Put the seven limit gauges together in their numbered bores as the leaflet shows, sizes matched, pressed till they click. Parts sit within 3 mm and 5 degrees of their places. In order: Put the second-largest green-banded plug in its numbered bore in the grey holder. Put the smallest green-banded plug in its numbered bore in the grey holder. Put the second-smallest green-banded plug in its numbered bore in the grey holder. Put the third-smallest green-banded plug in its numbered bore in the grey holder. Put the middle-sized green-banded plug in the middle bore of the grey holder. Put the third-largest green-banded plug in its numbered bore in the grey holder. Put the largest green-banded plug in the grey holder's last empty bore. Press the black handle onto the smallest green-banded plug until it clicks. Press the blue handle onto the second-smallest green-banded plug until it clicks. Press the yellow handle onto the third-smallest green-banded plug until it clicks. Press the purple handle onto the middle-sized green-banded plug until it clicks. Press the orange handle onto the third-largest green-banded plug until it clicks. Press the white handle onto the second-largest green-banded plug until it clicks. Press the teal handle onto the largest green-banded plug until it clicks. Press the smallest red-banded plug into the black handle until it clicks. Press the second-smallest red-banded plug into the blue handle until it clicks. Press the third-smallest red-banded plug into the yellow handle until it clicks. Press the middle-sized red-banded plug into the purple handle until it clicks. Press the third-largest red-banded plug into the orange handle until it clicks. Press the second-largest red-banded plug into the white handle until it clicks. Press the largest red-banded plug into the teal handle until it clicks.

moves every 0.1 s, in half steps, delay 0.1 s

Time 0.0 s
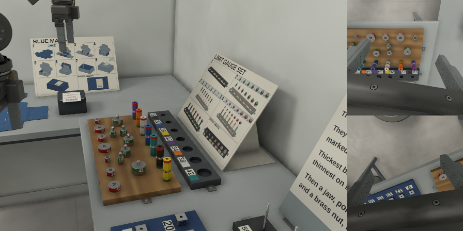C525 R423583388500600500490500599110e445495332 L419561506500600500490500599110e356484502

hold
R500496500 L500494500
R500484500e500484500 L500484500e500484500
R500466500e500466500 L500468500e500468500
R499452498e499454498 L499454498e500454500
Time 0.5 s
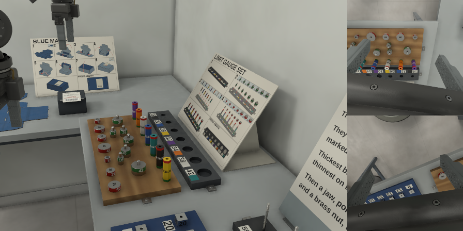C525 R423579388500600500490500599110e444492332 L419558506500600500489500599110e356481502

R499444498e498448497 L499442498e499448496
R499446498e498450497 L499444498e499450496
R500452500e499454498 L500452500e500454497
R500460500e500458500 L500460500e501458502
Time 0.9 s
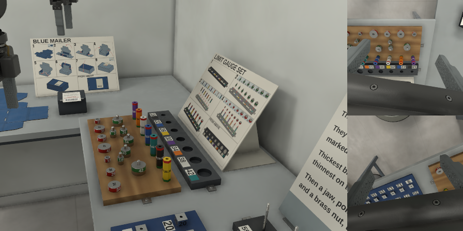C525 R423568388500600500490500599110e444482331 L418547506500600500490500599110e356471501

R500460500e501458502 L500460500e501458502
R500456500e500456500 L500456500e501456502
R500456500e500458500 L499456498e500456500
R500460500e501460502 L500460497e501460502
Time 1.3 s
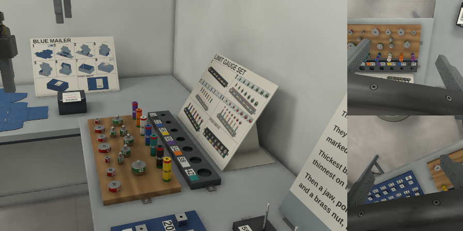C525 R423559388500600500490500599110e444473331 L419538506500600500490500599110e356462501

R499474498e505468504 L500472497e500468507
R502488499 L500488500
hold
R500500500
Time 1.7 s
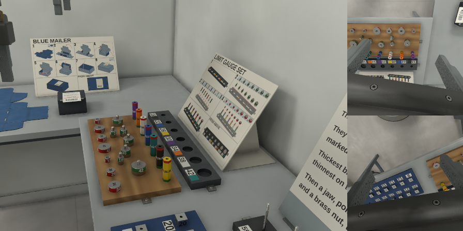C525 R423556388500600500490500599110e445469332 L418535506500600500490500599110e356458502

hold
hold
B501500501
B508500507
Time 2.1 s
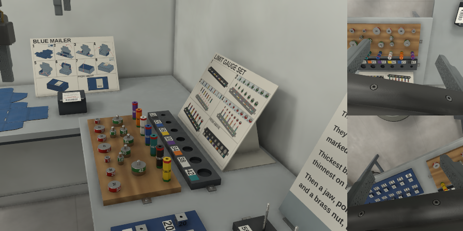C525 R423556388500600500490500599110e445469332 L418535506500600500489500599110e356458502

B521500518
B536501530
R511504505 L511504505 B548502540
R512504506 B558502548
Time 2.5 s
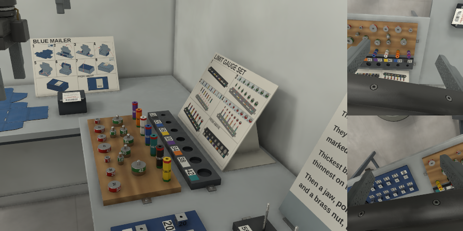C525 R433556395500600500482500598110e460469341 L419534512500600500482500598110e358458504

B564503552
B565503554
L496500501 B562503552
B556503547
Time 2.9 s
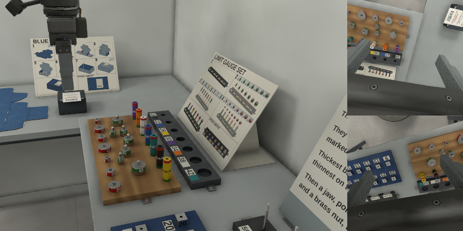C525 R455556413500600500467500595110e488469363 L424535527500600500467500595110e363458509

B546502539
L496498498 B535501527
L496496495 B521501515
hold
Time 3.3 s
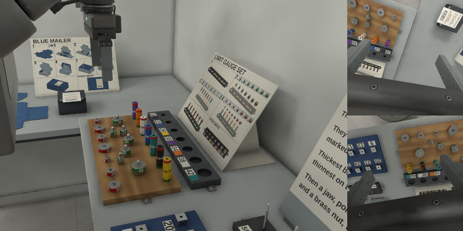C525 R466556425500600499459500591110e502469378 L425535536500600500459500591110e365458512

R494496492
L492496493
hold
hold
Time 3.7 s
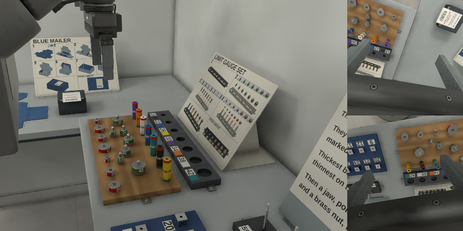C525 R464556424500600500459500591110e503469378 L423534534500600500459500591110e365458512

hold
hold
hold
hold
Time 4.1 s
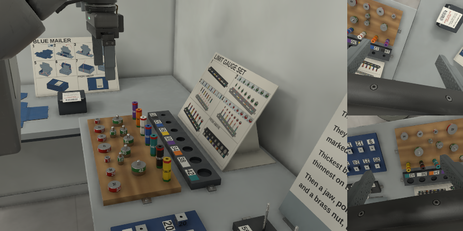C525 R465556425500600500459500591110e503469378 L424535535500600500459500591110e365458512

R499498496 L488520497500506500460e493504500
R504498495 L480546500500512500460e482510503
R507498490 L468576501500518500460e469530515
R507496482 L458590501500522500460
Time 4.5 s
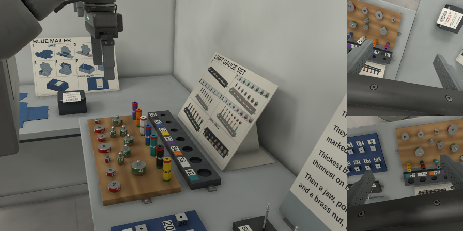C525 R466556423500600500459500591110e503469377 L420543535500600500466500594087e362460513

R508494477 L452600498500524500464
R512492472 L450600496500526500500
R515492467 L454600494500526500500
R517490463 L456600495500526500500
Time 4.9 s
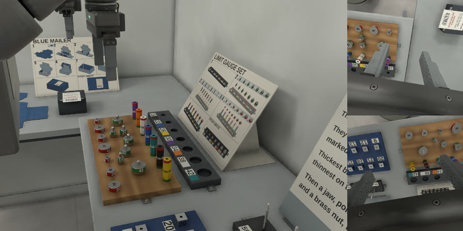C525 R468554418500600500459500591110e506468371 L410564535500600500483500599051e354474520

R519490459 L458600496500524500500
R520488456 L456600497500524500500
R519488454 L456602495502524499500
R520488453 L458602493503526500500
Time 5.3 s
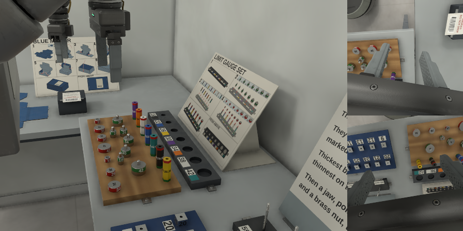C525 R472552409500600500459500591110e510466362 L402585534501600499501501600051e348487525

R521488450 L465604493501526502500
R522486449 L479604491500526500500
R524488451 L507596485500524500500
R524488451 L539580479502524499500
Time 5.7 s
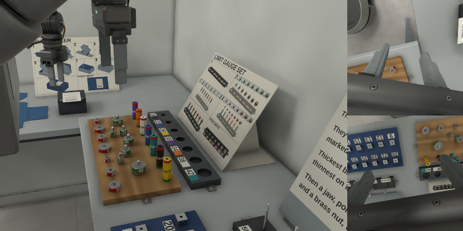C525 R476549399500600500459500591110e514465351 L397606532500600499519501598051e349499530

R521488450 L575554477502524499500
R520488453e506490444 L592528477500524500500
R516490464 L580510484501518502500
R511494477 L553504491501512502500
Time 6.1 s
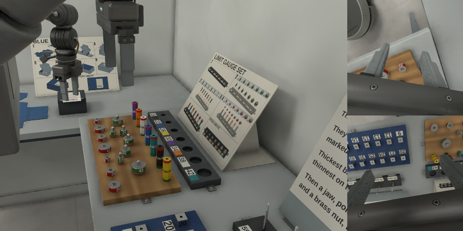C525 R480547390500600500459500591110e516464340 L413614528500600499535500594051e357525536

R505496486 L537502493501508502500
R503496488 L532502494500508500500e530530508
R505496486 L534502492502508499500e536514509
R507496485 L535500494502508499500e534500510
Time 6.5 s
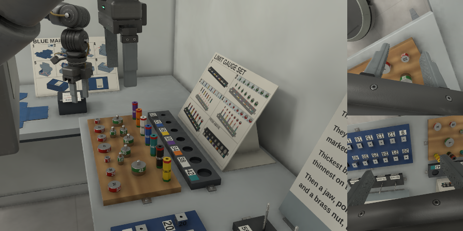C525 R481546388500600500459500591110e516464336 L420615527500600500540500591051e364533537

R509496481 L545504490500510500500e550504511
R511496477 L562504490500514500500e567502513
R511494475 L575504487500516500500e581506513
R513492473e495492462 L587508486500518500500e593508509
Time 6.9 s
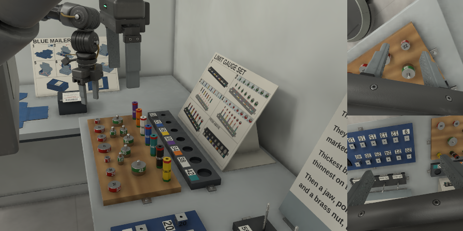C525 R483545383500600500459500591110e517464331 L432616525500600500549500587051e376534540

R513492471e485482456 L597516484500522500500e605508505
R512494472e486484461 L590526484500524500500e599504500
R508494477e492494469 L572536487500522500500e581500496
R505494484e496500478 L546536491502516499500e554500496
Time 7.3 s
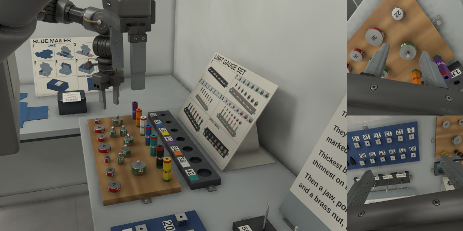C525 R486544378500600500459500591110e515461323 L450621522500600499562501579051e396535540

R503496490e499500486 L525530497502510499500e532500496
R501498494 L510518497
L504508499500502500500
L500500500
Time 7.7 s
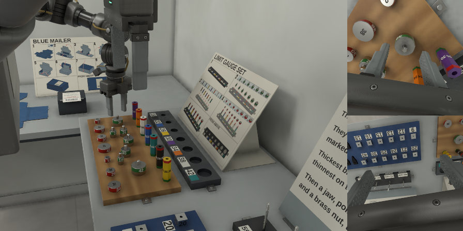C525 R486543377500600500459500591110e515461321 L453625521500600500565500576051e401535540

hold
hold
R500500500
L500504500
L500514497
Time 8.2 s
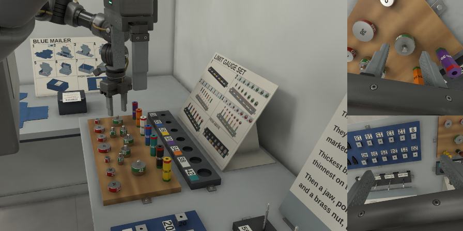C525 R486543377500600500459500591110e515461321 L453625521500600500565500576051e401535540

L500524497
L502534499
L500536500499502498500
L499526498
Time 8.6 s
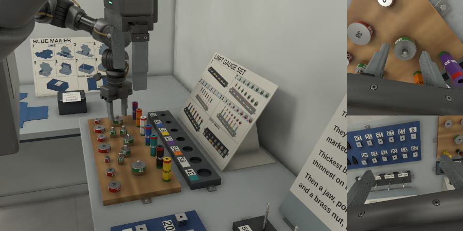C525 R486543377500600500459500591110e515461321 L454631521500600500566500575051e402538539

L497514500
hold
hold
L502500499502500499460
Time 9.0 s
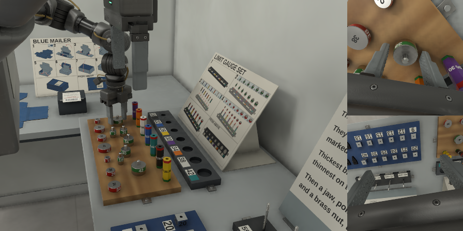C525 R486543377500600500459500591110e515461321 L453633521501600499566500575051e401539539

L503500500502500499460
L500500500500500500460
L500500500500500500460
L500500500500500500490
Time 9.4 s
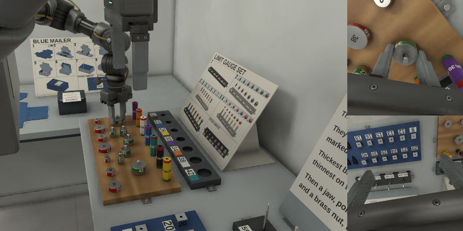C525 R486543377500600500459500591110e515461321 L454633521501600500566499575037e401539539

L500500500500500500490
L500500500500500500490
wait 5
L500476497
L505450494
L523424481e527450503
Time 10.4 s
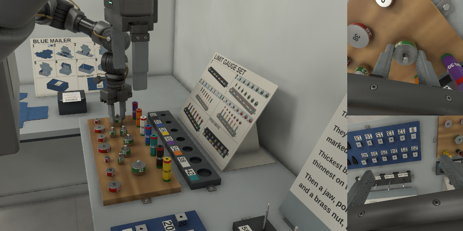C525 R486543377500600500459500591110e515461321 L454629520501600500566499575037e401537539

L543416464e558434498
L563424447e582424490
L575442436e599428480
Re499500498 L584460432e611436466
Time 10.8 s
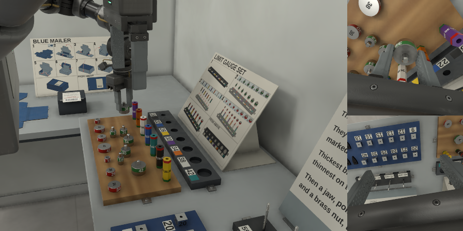C525 R486543376500600500459500591110e515461321 L465615511501600500566499575037e415524538

L587472429e608456458
L584484429e602480453
L585490426e599496445
L586500428e594506442
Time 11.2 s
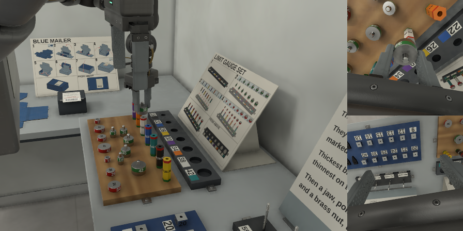C525 R486543377500600500459500591110e515461321 L483611497501600500566499575037e437518528

L587506426e592506436
L589510425
L585516426
L581524428
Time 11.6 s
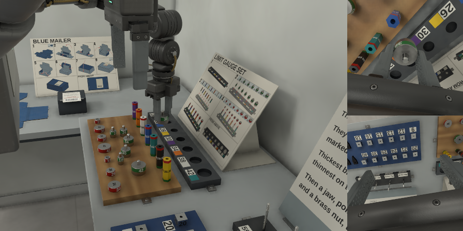C525 R486543376500600500459500591110e515461321 L501613481500600500566500575037e456520514

L583528430
L581538431
L576544435
L561548448
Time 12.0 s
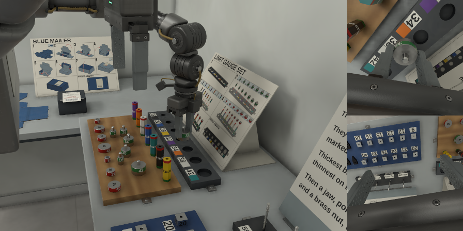C525 R486543377500600500459500591110e515461321 L518621468500600500566500575037e470527496

L545550463
L524542482
L510530493
hold
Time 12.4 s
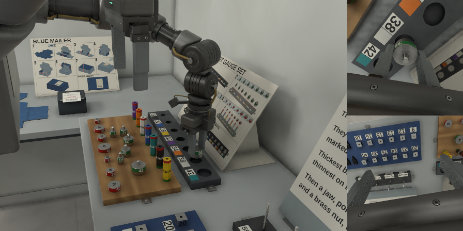C525 R486543376500600500459500591110e515461321 L524630462501600500566500575037e474534486

L498504501
hold
hold
hold
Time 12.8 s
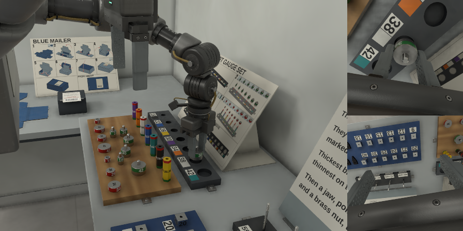C525 R486543376500600500459500591110e515461321 L524630462501600500566499575037e474534486

L497502500
L497506500
L497508500500500503500
L499508498
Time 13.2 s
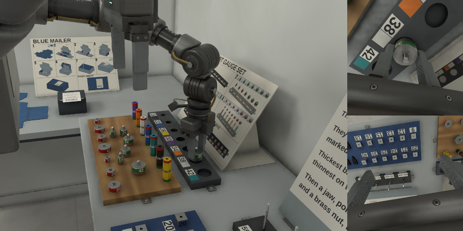C525 R486543377500600500459500591110e515461321 L524632462500600500566500575037e474535485

L499510498500500500500
L500510500
L498510501
L500508500
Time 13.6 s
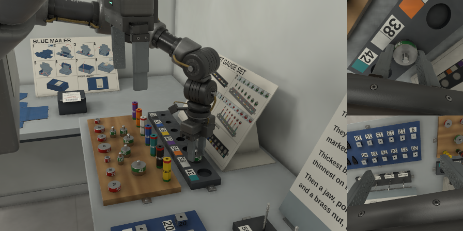C525 R486543376500600500459500591110e515461321 L524634462500600500566500575037e474537485

L500510500
hold
hold
hold
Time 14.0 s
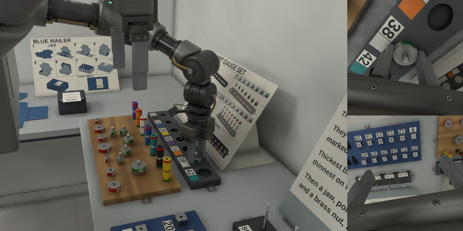C525 R486543376500600500459500591110e515461321 L524635462500600500566500575037e474538484

L500502500500500500513
hold
hold
hold
hold
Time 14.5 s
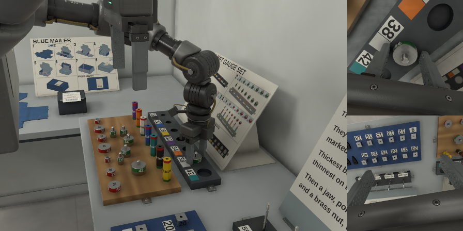C525 R486543376500600500459500591110e515461321 L524636462500600500566500575050e474538484

hold
L497474500500502500500e501476509
L492450499500504500500e500458520
L473426497500508500500e489444540
